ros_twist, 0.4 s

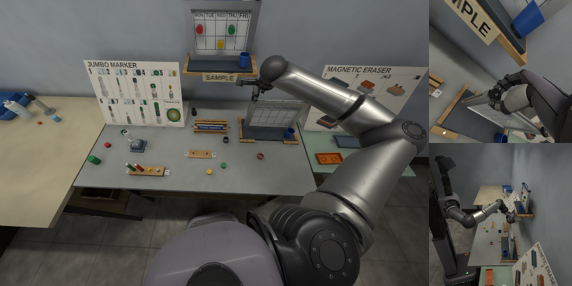R 534 -273 1005, -2 1 -100, 91 -42 -2, 19, tips 12 23 104, 20 55 105, 5 54 105, -8 35 48. Base. Head -12 59. Camera 117 -17 1412, 51 -10 -86, -20 -98 0

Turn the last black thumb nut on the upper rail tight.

twist: {linear: {x: 0.002, y: 0.000, z: 0.000}, angular: {x: -0.02, y: -0.01, z: -0.16}}
gripper: {position: 0.025}
thumb: {thumb_x: -0.006, thumb_y: -0.037, thumb_z: 0.008}
index: {index_x: 0.003, index_y: 0.028, index_z: 0.005}
middle: {middle_x: 0.000, middle_y: 0.024, middle_z: 0.007}
ring: {ring_x: 0.000, ring_y: -0.003, ring_z: 0.002}
cmd_vel: {linear: {x: 0.000, y: 0.000}, angular: {z: 0.000}}
head: {pan: 0.00, tilt: 0.00}
